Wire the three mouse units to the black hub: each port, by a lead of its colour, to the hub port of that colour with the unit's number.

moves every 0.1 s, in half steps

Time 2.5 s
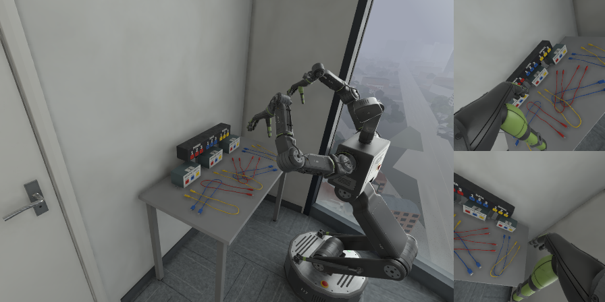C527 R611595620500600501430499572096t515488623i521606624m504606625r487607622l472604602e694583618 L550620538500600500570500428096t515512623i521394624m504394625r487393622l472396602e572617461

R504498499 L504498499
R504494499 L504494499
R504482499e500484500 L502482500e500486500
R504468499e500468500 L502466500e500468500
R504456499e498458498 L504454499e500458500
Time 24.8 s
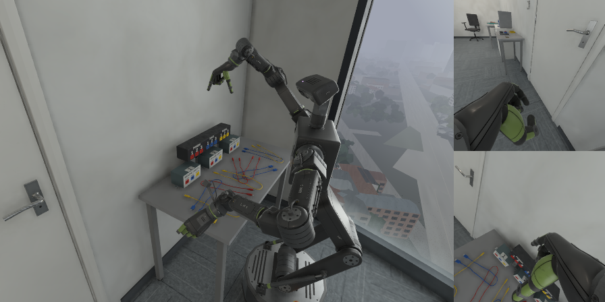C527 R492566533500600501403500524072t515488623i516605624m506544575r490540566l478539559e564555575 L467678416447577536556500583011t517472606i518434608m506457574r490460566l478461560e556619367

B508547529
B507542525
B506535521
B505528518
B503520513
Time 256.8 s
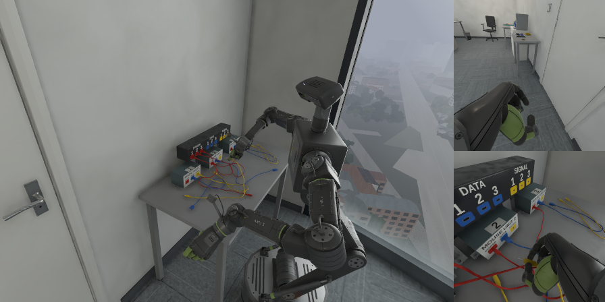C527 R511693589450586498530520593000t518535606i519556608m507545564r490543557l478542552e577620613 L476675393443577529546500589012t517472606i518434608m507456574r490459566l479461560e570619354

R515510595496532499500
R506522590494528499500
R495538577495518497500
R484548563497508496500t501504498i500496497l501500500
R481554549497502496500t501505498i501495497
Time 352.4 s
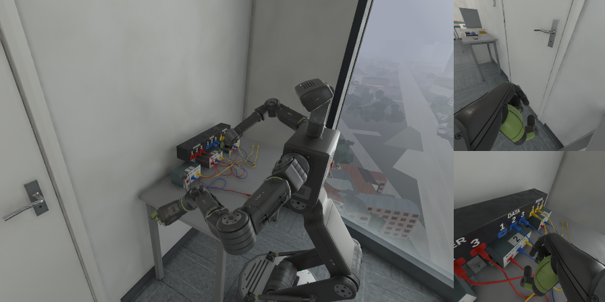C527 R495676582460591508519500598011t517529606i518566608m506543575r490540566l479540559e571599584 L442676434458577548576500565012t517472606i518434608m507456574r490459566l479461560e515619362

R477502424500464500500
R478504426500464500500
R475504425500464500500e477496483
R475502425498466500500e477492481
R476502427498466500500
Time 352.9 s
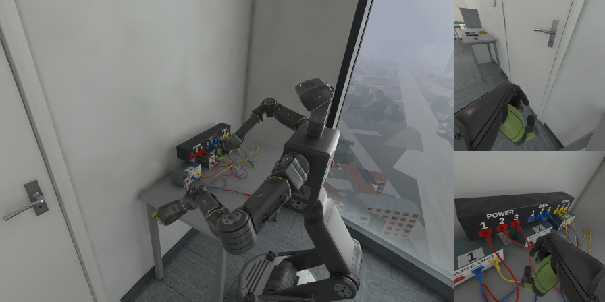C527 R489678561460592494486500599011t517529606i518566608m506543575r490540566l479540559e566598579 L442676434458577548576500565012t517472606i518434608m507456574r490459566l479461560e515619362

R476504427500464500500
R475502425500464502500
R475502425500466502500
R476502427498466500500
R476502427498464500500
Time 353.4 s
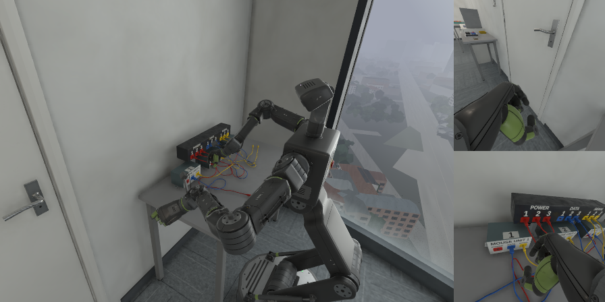C527 R482679539464591481454500589011t517529606i518566608m506543575r490540566l479540559e560599574 L442676434458577548576500565012t517472606i518434608m507456574r490459566l479461560e515619362

R475502425500464500500
R475502425500466500500e477520479
R475502425500466502500e479530483
R476502427498466502500e479522479
R474502427498464500500e476508471
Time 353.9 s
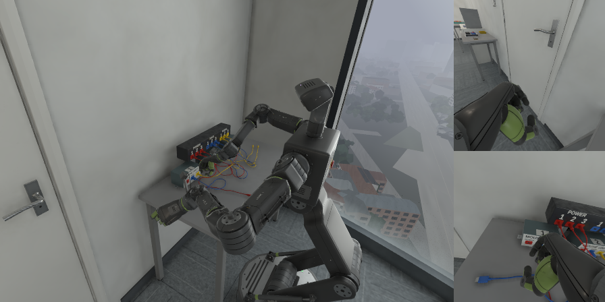C527 R476680518472591471427500568011t517529606i518566608m506543575r490540566l479540559e554603568 L442676434458577548576500565012t517472606i518434608m507456574r490459566l479461560e515619362

R473502425500464500500
R475502425500466502500
R475510425498466502500
R476518431498468500500
R485538454500478500500
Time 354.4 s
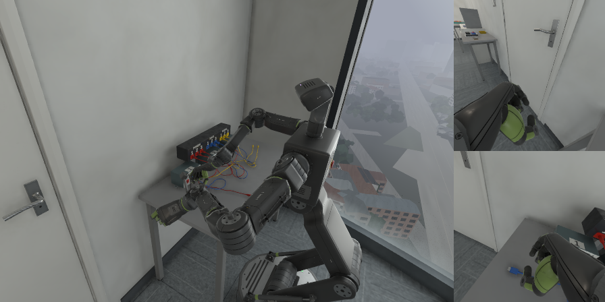C527 R469684497483591463409500542011t517529606i518566608m506543575r490540566l479540559e547607557 L442676434458577548576500565012t517472606i518434608m507456574r490459566l479461560e515619362

R495558477500488502500e489556481 Le500502500
R499568492e499572494
R502568500e499568490
R502562502e500556488
R504554501e503554490
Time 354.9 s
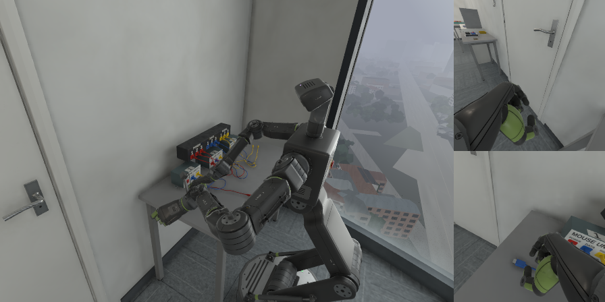C527 R469702495484591463408500539011t517529606i518566608m506543575r490540566l479540559e546622554 L442675434458577548576500565012t517472606i518434608m507456574r490459566l479461560e515619362

R504538501500500500500e508544497
R502522502e506534497
R502508502
hold
hold
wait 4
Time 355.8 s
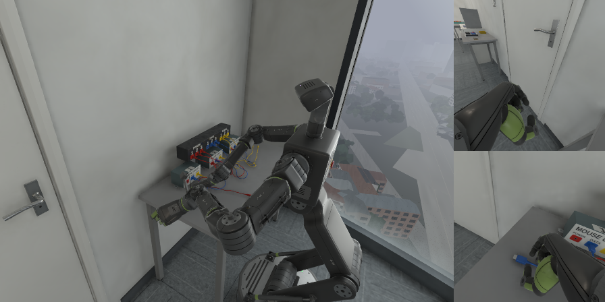C527 R469707495484591463408500539011t517529606i518566608m506543575r490540566l479540559e547630554 L442676434458577548576500565012t517472606i518434608m507456574r490459566l479461560e515619362

R495504497t500498500i500501500
R489510493e498526482
R482522486500498500500e500540474
R478530485e499546464
R482532488500498502500e502546467
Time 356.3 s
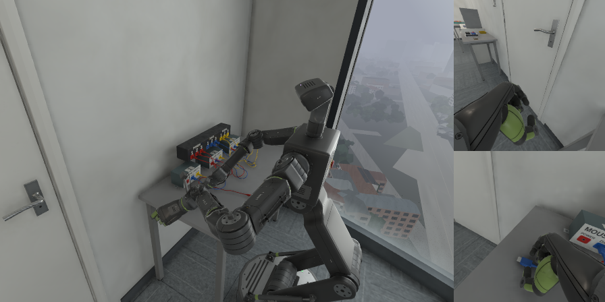C527 R465712493484592463408500538013t517527606i518567608m506543575r490540566l479540559e547637549 L442676434458577548576500565012t517472606i518434608m507456574r490459566l479461560e515619362

R493528495e507542479
R502520500e509534489
R504510501e507522493
R503506504e503512494
Re499506494
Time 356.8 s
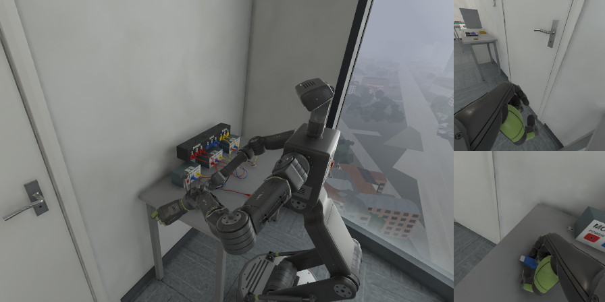C527 R463716492484591463407499538013t518527606i518566608m506543575r490540566l479540559e549644546 L442675434458577548576500565012t517472606i518434608m507456574r490459566l479461560e515619362

Ri499501500
hold
Rt500504501i500495500
hold
R504504501e506514497
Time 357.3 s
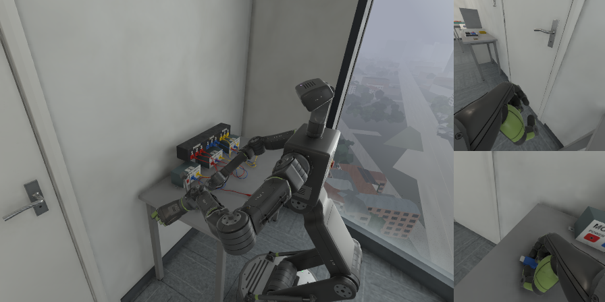C527 R463716492484591463407499538009t518529606i518563608m506543575r490540566l479540559e549644546 L442676434458577548576500565012t517472606i518434608m507456574r490459566l479461560e515619362

R504504501t499503500i500495500
Ri500495500
Rt499502500
Rt499500499i500499499m500500499
Rt500504498i501497498m500500497r500500497l500500498
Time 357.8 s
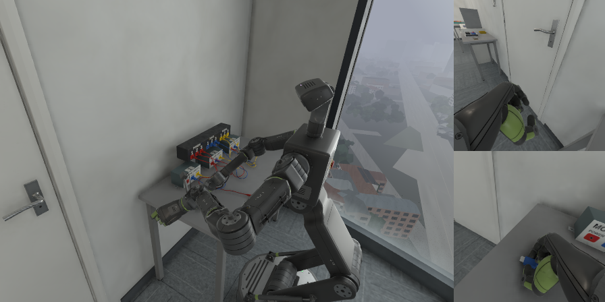C527 R463716492484591463407499538006t518531606i518560607m506543574r490540566l479540559e550645546 L442676434458577548576500565012t517472606i518434608m507456574r490459566l479461560e515619362

Rt500507497i501494496
Rm500500497r500500497l500500497
Rt500507498i501491497m500500497r500500497
Rm500500497r500500497l501500498
Rt500507497m500500497r500500497l501501498
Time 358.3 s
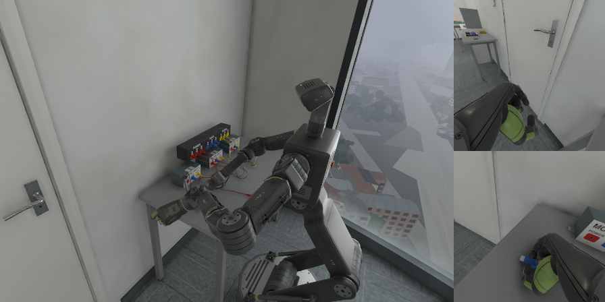C527 R463716492483591463407499538005t519532606i518560608m507544569r490540561l479540556e550645546 L442676434458577548576500565012t517472606i518434608m507456574r490459566l479461560e515619362

hold
Rm500500497r500500497l500500498
R504498501
R506492501m500500497r500501497l500500498e505508503
R517474506498500500500e513508522
R532456512494500503500t499504498i501494497m500501498l500501498e523498547
